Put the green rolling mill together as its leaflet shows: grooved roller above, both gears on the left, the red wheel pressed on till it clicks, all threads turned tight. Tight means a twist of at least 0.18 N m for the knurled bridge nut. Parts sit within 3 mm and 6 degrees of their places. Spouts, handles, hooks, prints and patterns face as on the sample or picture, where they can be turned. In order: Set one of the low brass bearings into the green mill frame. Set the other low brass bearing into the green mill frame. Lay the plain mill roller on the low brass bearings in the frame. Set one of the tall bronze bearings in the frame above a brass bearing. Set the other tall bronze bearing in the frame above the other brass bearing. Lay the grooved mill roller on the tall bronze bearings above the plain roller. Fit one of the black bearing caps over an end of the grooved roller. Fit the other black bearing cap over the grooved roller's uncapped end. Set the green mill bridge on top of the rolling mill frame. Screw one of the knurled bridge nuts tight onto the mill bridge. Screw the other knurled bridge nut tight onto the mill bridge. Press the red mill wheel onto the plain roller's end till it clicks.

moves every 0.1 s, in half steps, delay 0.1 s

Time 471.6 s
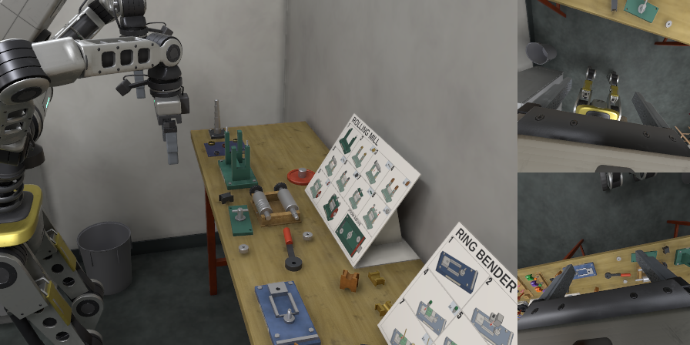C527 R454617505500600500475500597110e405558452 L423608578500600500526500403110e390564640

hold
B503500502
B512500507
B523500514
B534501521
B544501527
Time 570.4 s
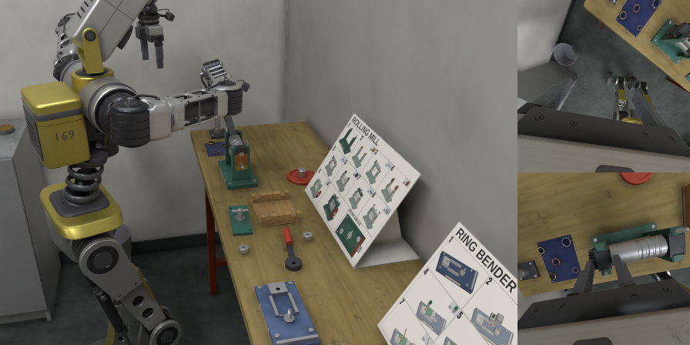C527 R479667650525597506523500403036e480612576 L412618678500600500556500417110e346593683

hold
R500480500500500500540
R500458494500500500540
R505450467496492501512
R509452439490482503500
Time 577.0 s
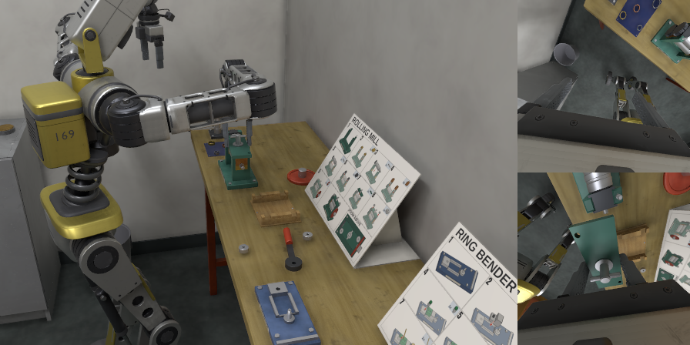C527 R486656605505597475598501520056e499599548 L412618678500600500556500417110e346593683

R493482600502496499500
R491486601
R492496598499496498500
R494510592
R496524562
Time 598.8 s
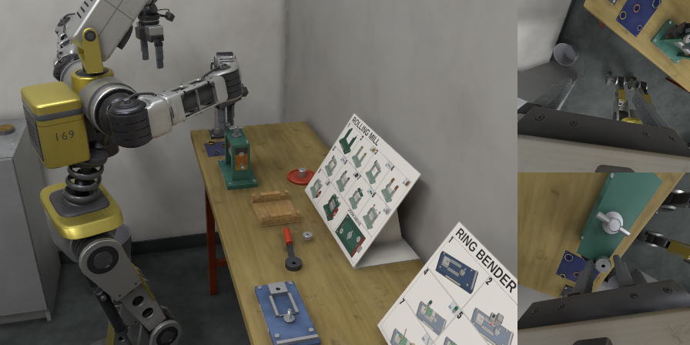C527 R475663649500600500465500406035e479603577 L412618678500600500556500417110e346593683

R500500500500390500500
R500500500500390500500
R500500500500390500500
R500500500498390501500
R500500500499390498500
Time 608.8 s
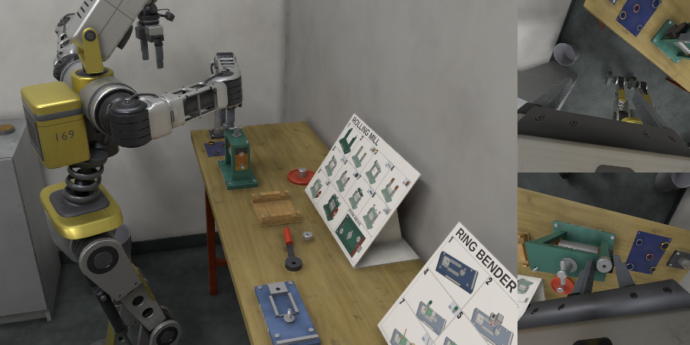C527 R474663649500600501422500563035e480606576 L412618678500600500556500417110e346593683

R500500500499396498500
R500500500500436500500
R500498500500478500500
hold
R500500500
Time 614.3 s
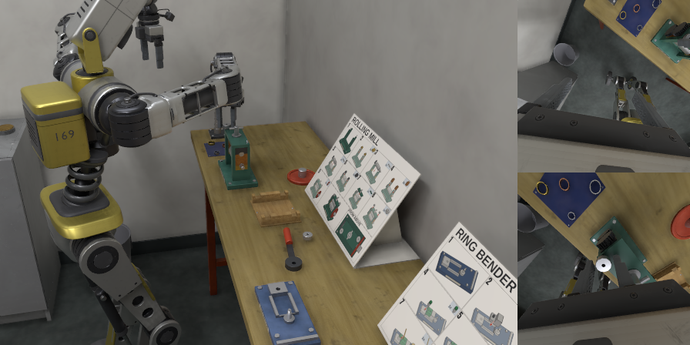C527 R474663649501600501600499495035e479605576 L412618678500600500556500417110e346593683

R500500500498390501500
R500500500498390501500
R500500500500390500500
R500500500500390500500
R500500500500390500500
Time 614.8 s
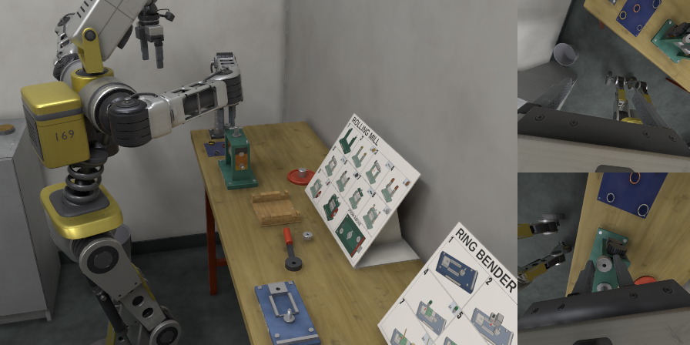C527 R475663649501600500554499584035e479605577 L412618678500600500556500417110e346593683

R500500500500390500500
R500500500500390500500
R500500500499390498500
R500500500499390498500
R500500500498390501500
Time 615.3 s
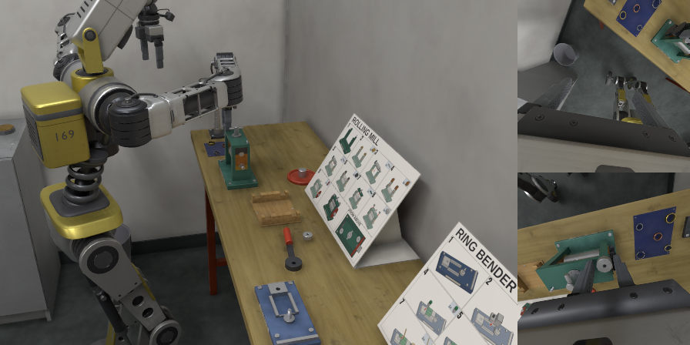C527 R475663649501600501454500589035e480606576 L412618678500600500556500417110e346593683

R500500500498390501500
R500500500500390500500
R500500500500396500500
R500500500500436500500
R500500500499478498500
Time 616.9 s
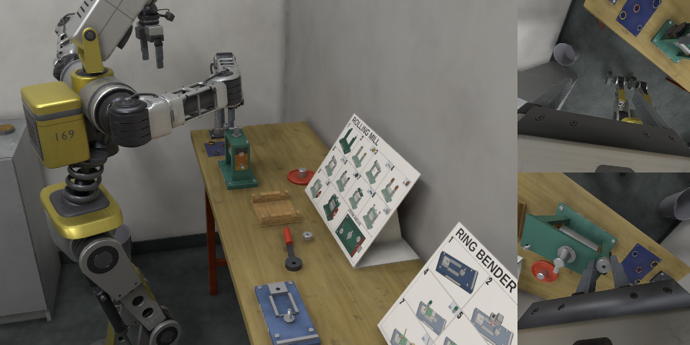C527 R474663649501600500427501568026e479606577 L412618678500600500556500417110e346593683

R502500499502610501500
R502500499502610501500
R502500499500610500500
R502500499500610500500
R503500497500610500500
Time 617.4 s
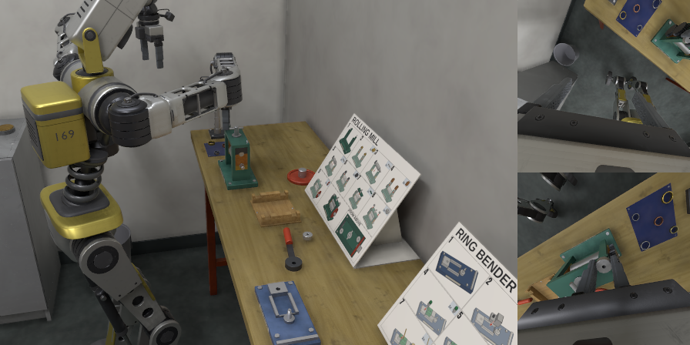C527 R474663649501600500522500598026e479606577 L412618678500600500556500417110e346593683

R503500497502610499500
R503500497502610499500
R501500498500610500500
R501500496500610500500
R501500496500610500500
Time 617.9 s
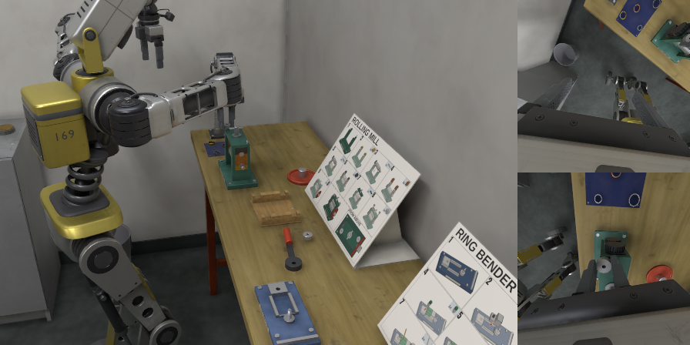C527 R474663649501600500595499530026e479605577 L412618678500600500556500417110e346593683

R501500496500610500500
R501500496500610500500
R499500496500610500500
R499500496501610502500
R499500496501610502500
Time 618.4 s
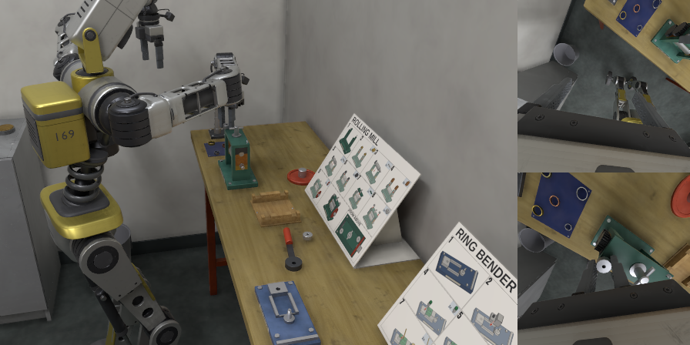C527 R475664649501600501574499433026e479605577 L412618678500600500556500417110e346593683

R499500496501610502500
R497500497501610502500
R497500497501610502500
R498500499501610502500
R498500499501608502500
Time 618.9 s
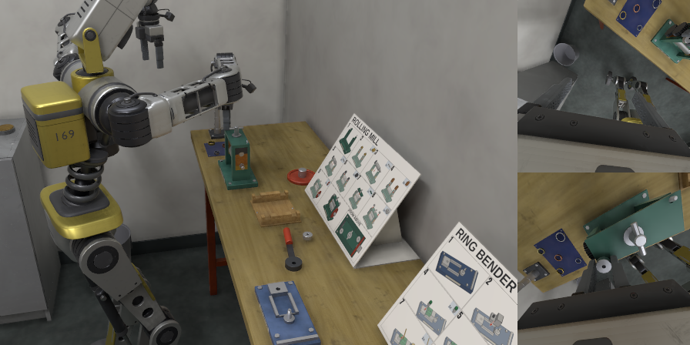C527 R475664649501600500479500402026e479604577 L412618678500600500556500417110e346593683

R498500499501608502500
R498500499502610499500
R498500501500604500510
R500500500500486500507
hold
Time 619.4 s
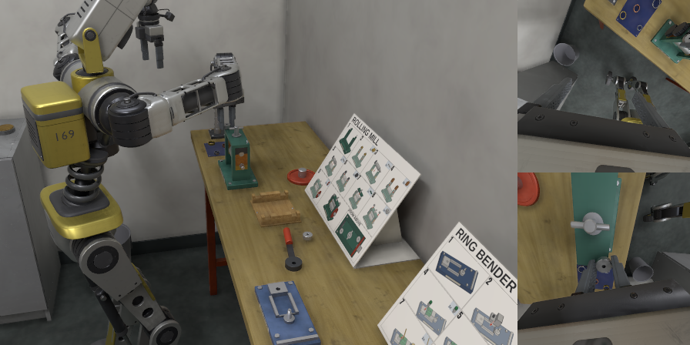C527 R475664649501600500411501454036e479603577 L412618678500600500556500417110e346593683

hold
hold
hold
R500500500500502500488
R500500500500510500500
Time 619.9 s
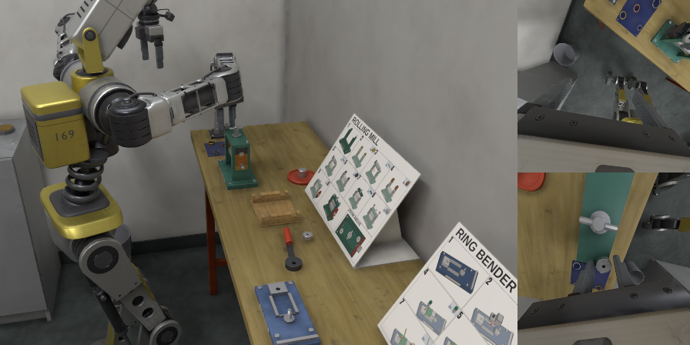C527 R475664649501600501424501435026e479603577 L412618678500600500556500417110e346593683

R500500500500542500500
R500500500500570500500
R500500500500552500493
R500500500500520500504
hold
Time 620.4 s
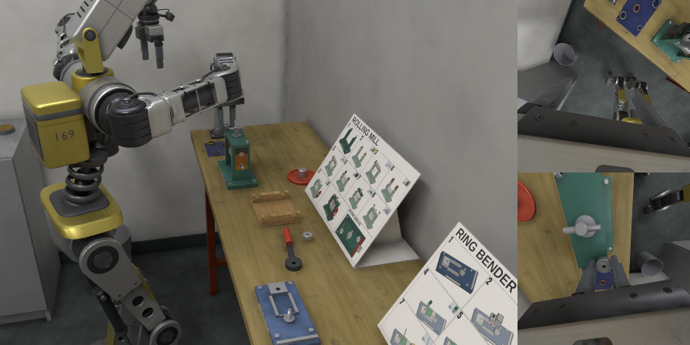C527 R475664649501600500406501467026e479603577 L412618678500600500556500417110e346593683

R500500500500500500504
hold
hold
R500500500500500500510
R500500500500500500509
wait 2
R500500500500474500500
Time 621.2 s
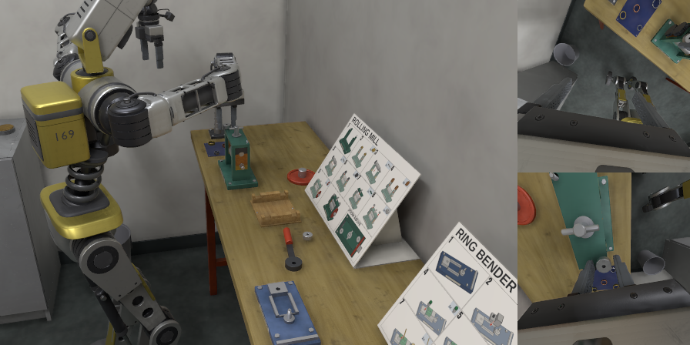C527 R475664649501600500406501467035e479603577 L412618678500600500556500417110e346593683

R500500500500430500500
R500500500500400500500
R500500500500392500500
R500500500500390500500
R500500500500390500500
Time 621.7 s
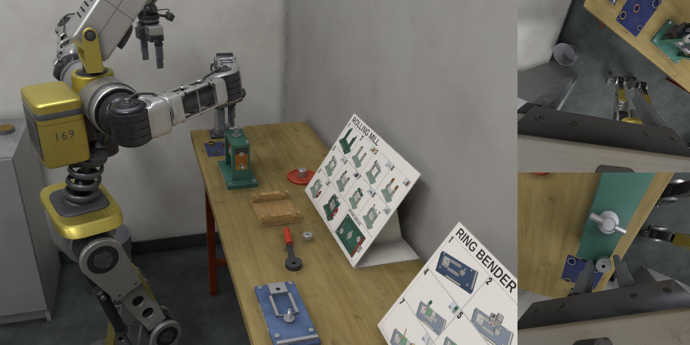C527 R475664649501600501455501411035e479604577 L412618678500600500556500417110e346593683

R500500500499390498500
R500500500499390498500
R500500500498390501500
R500500500498390501500
R500500500500390500500
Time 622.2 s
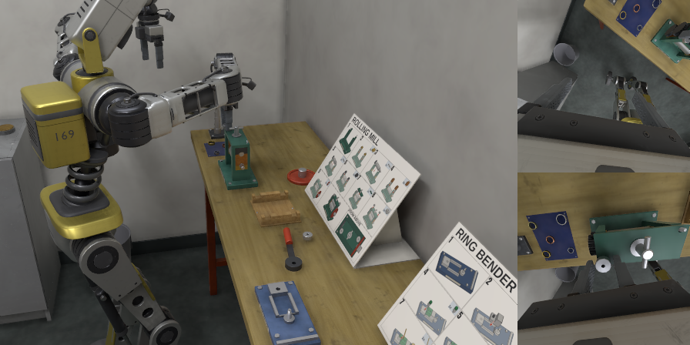C527 R475664649500600500554500416035e479605577 L412618678500600500556500417110e346593683

R500500500500390500500
R500500500499390498500
R498500501499390498500
R500500500500390500500
R500500500500390500500
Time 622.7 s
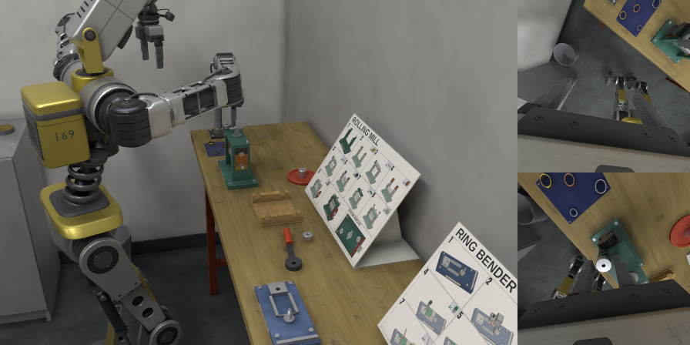C527 R474664649501600500600499505035e479605577 L412618678500600500556500417110e346593683

R500500500500390500500
R500500500498390501500
R500500500498390501500
R500500500500390500500
R500500500500390500500
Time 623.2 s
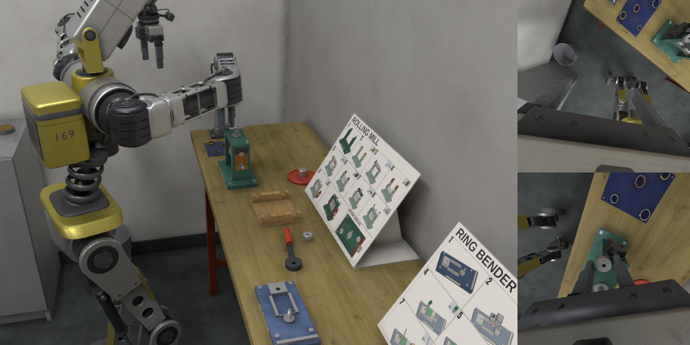C527 R474664649500600500546500589035e479606577 L412618678500600500556500417110e346593683

R500500500499390498500
R500500500499390498500
R500500500500390500500
R500500500498390501500
R500500500498390499500
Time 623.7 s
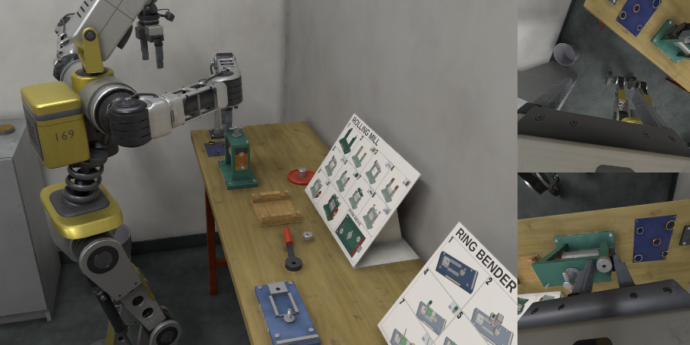C527 R475664649501600501446500584035e479606577 L412618678500600500556500417110e346593683

R500500500499390498500
R500500500500390500500
R500500500500414500500
R500500500500458500500
hold
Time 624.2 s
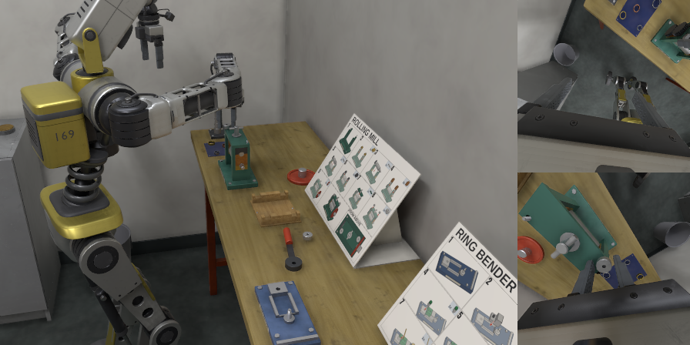C527 R474664649501600501400501509035e480606576 L412618678500600500556500417110e346593683

hold
R500500500500504500487
R500500500500512500500
R500500500500550500500
R500500500500590500500
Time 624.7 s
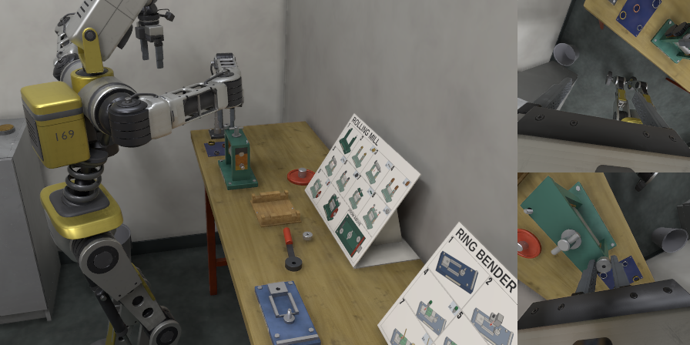C527 R475664649501600501401501517026e480606576 L412618678500600500556500417110e346593683

R500500500500606500500
R500500500500604500492
R502500499500580500500
R502500499500554500504
R500500500500476500500
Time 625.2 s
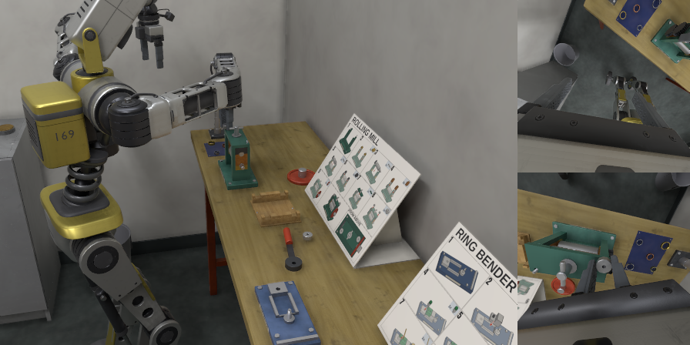C527 R474664649501600500446500584027e479606577 L412618678500600500556500417110e346593683

hold
hold
hold
hold
R500500500500506500500
R500500500500512500500
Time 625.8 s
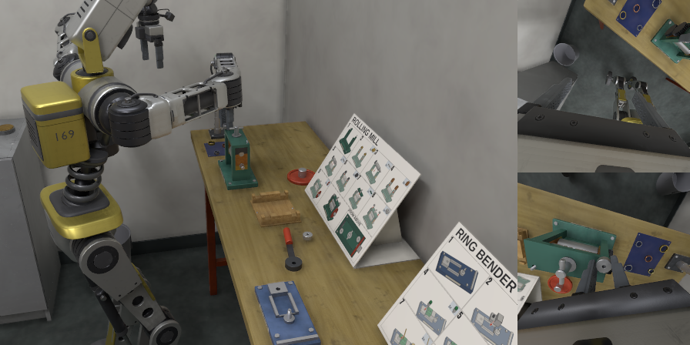C527 R474664649501600500434500575026e479606577 L412618678500600500556500417110e346593683

R500500500500518500500
R500500500500518500500
hold
hold
R500500500500548500500
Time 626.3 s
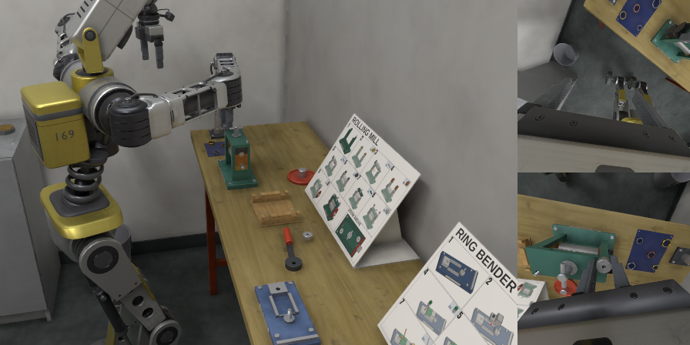C527 R474664649501600500442500581026e479606577 L412618678500600500556500417110e346593683

R500500500500596500500
R502500499500610500500
R502500499500610500500
R502500499500612500500
R499500498502612499500
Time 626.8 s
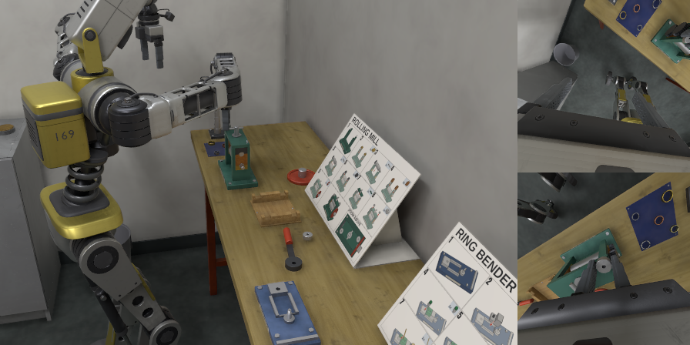C527 R474664649501600500524500597026e479606577 L412618678500600500556500417110e346593683

R499500498502612499500
R499500498500606500500
R498500499500580500500
R498500499501554502500
R498500499501540502500
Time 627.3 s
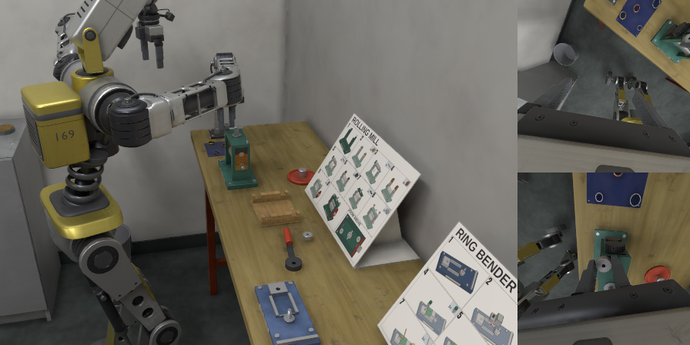C527 R475664649501600500590499543027e479605577 L412618678500600500556500417110e346593683

R498500499500538500500
R498500501500536500500
R498500501500542500500
R498500501500570500500
R498500501502592499500
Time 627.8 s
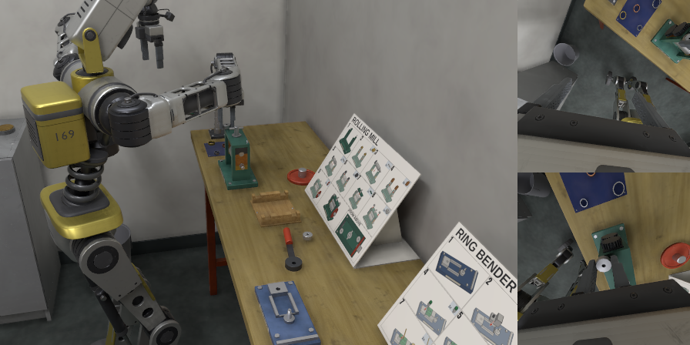C527 R475664649501600500600499505027e479605577 L412618678500600500556500417110e346593683

R498500501502578499500
R498500501500552500500
R500500500500540500500
R500500500500488500500
hold
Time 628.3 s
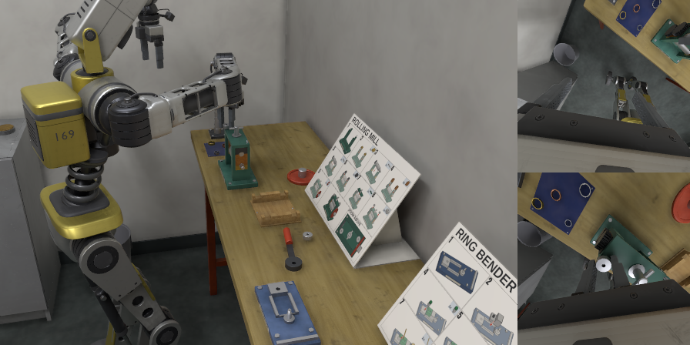C527 R474664649501600500589499454027e479605577 L412618678500600500556500417110e346593683

hold
hold
hold
R500500500500506500500
R500500500500512500500
R500500500500516500500
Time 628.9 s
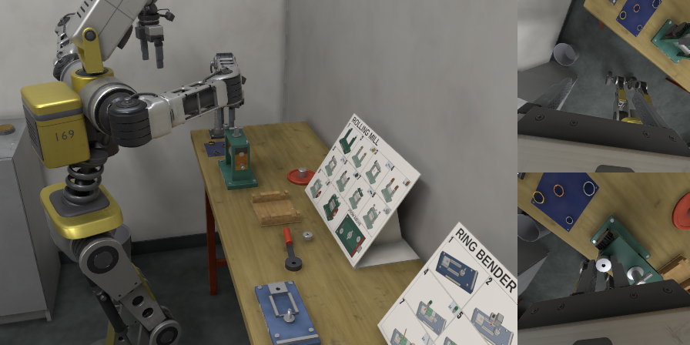C527 R474664649501600500592499461026e479605577 L412618678500600500556500417110e346593683

R500500500500516500500
hold
hold
R500500500502546499500
R500500500502590499500
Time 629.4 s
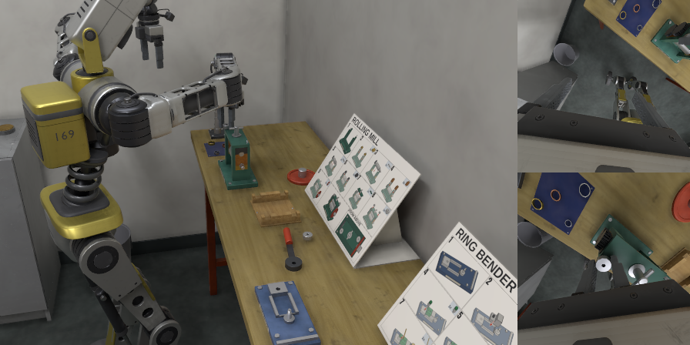C527 R474664649501600501583500444027e479605576 L412618678500600500556500417110e346593683

R500500500500602500500
R500500500500602500500
R500500500500606500500
R502500499500604500500
R502500499500604500500
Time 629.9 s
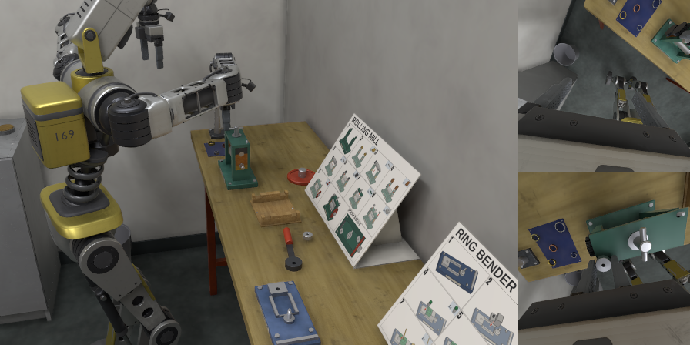C527 R474664649501600500501500400027e479604577 L412618678500600500556500417110e346593683

R502500499500600500500
R499500498500576500500
R499500498502550499500
R500500500500498500500
hold
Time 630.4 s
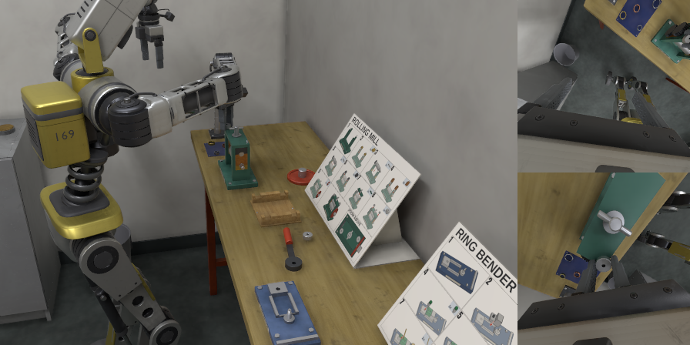C527 R474664649501600500451501413027e479604577 L412618678500600500556500417110e346593683

hold
hold
hold
R500500500500504500500
R500500500500510500500
R500500500500516500500
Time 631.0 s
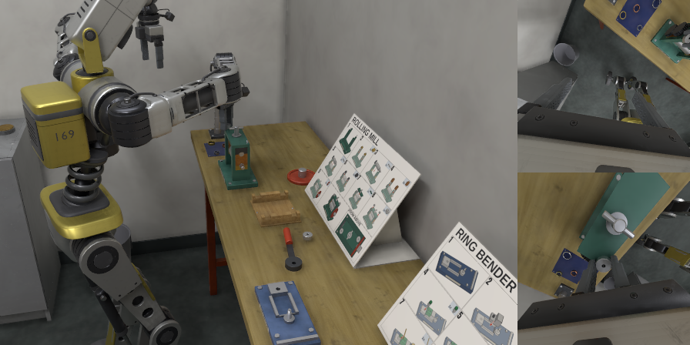C527 R474664649501600500451500413026e479604577 L412618678500600500556500417110e346593683

R500500500500516500500
R500500500500510500500
hold
hold
R500500500502538499500
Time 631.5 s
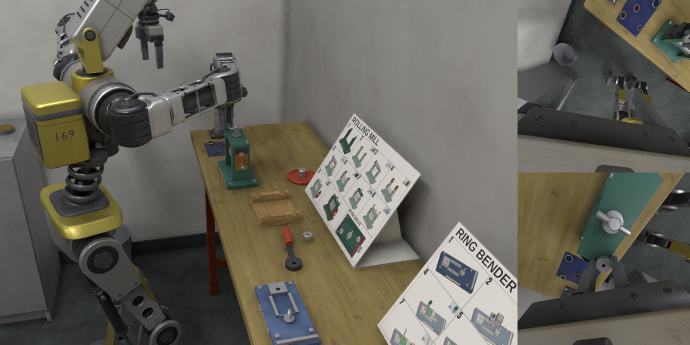C527 R474664649501600500445500416026e478604577 L412618678500600500556500417110e346593683

R500500500502574499500
R500500500500586500500
R500500500500582500500
R499500498502552499500
hold
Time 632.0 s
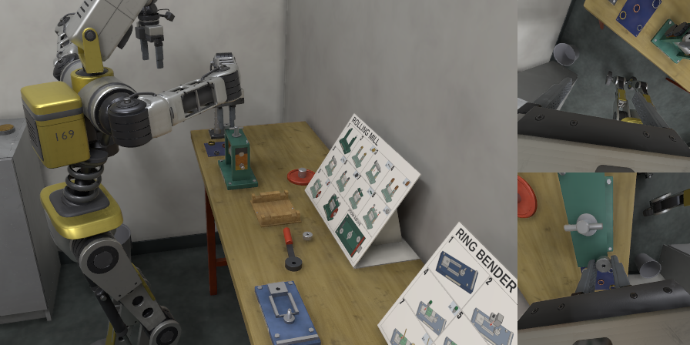C527 R475664649502600500406502466026e479603577 L412618678500600500556500417110e346593683

R498500501500504500500
hold
hold
R498500501500498500510
R498500501500498500508
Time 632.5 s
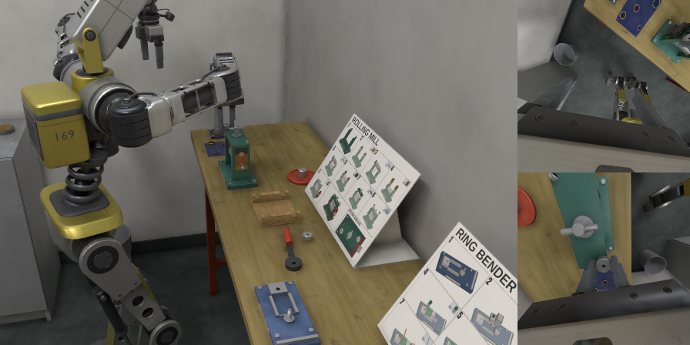C527 R474664649502600500405501468035e478603577 L412618678500600500556500417110e346593683

hold
hold
R502500499500492500500
R502500499500454500500
R500500500500412500500
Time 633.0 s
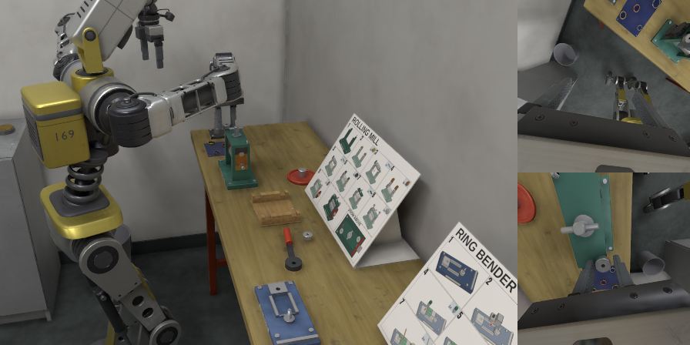C527 R474664649502600500411501454034e479603577 L412618678500600500556500417110e346593683

R500500500498394501500
R500500500498390501500
R500500500498390501500
R502500499500390500500
R500500500500390500500
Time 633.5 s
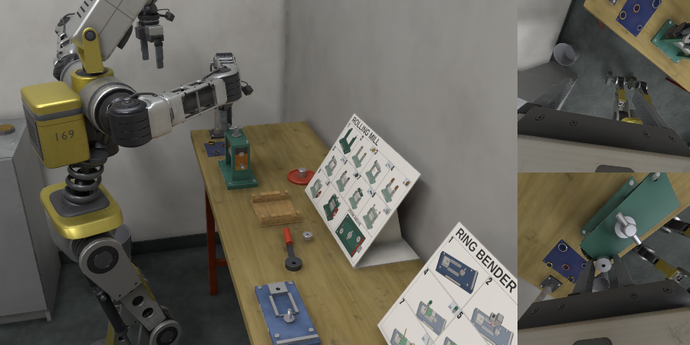C527 R474664649501600500494500400034e479604577 L412618678500600500556500417110e346593683

R500500500499390498500
R500500500498390499500
R500500500498390501500
R500500500498390501500
R500500500500390500500
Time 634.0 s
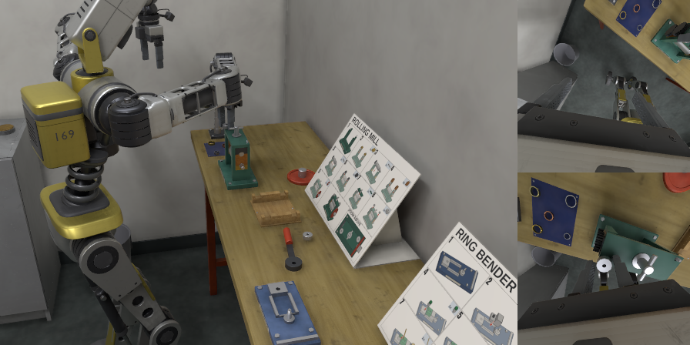C527 R474664649501600500583499445034e479605577 L412618678500600500556500417110e346593683

R500500500500390500500
R500500500498390501500
R500500500498390501500
R500500500500390500500
R500500500500390500500
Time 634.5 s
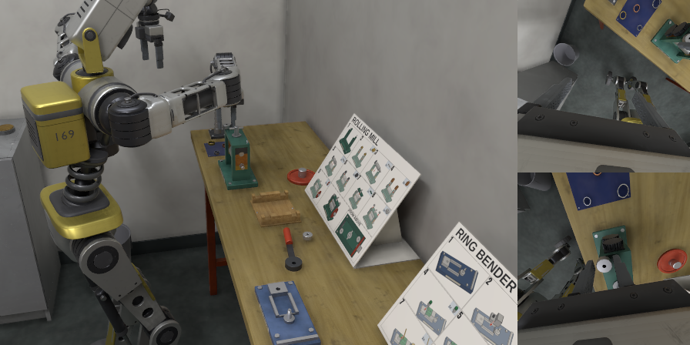C527 R474664649501600500590499545034e479606577 L412618678500600500556500417110e346593683

R500500500498390501500
R500500500498390499500
R500500500500390500500
R500500500498390501500
R500500500498390501500
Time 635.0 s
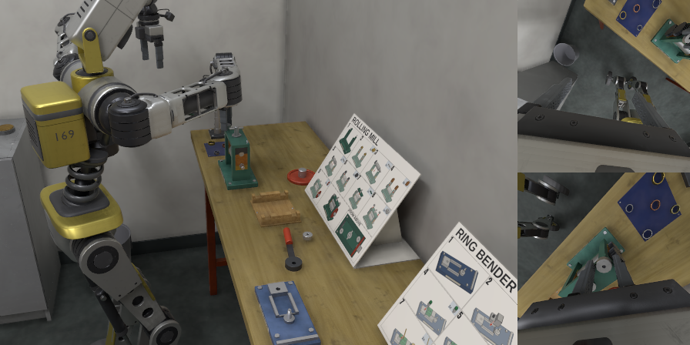C527 R474664649501600500506500600034e479606577 L412618678500600500556500417110e346593683

R498500501498390501500
R500500500500390500500
R502500499500390500500
R502500499499390498500
R500500500498390499500
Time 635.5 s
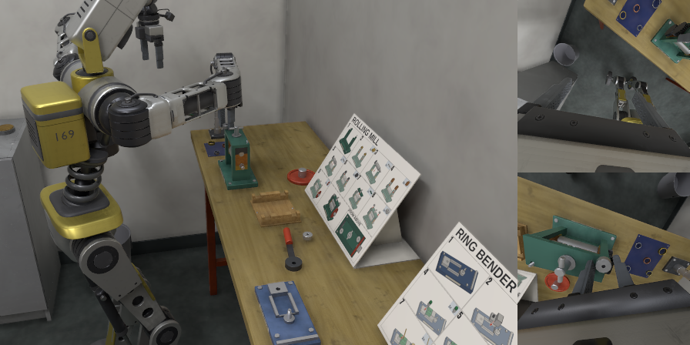C527 R474664649501600500417501555034e479606577 L412618678500600500556500417110e346593683

R500500500498398501500
R498500501498436501500
R500500500500478500500
hold
hold
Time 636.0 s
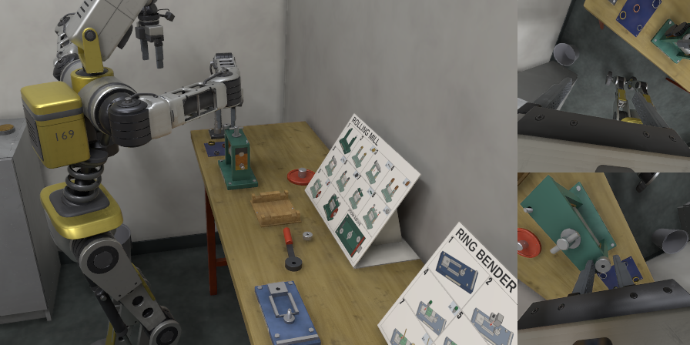C527 R474664649501600500400501509034e479606577 L412618678500600500556500417110e346593683

R500500500500502500488
R500500500500512500500
R500500500500550500500
R498500501502588499500
R498500501502606499500
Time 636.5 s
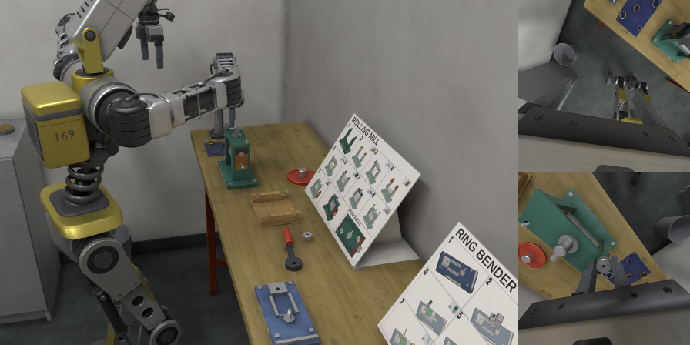C527 R475664649501600500410501544027e479606577 L412618678500600500556500417110e346593683

R498500501500606500493
R498500501500580500500
R500500500502552499500
R500500500502542499500
R501500502500538500500
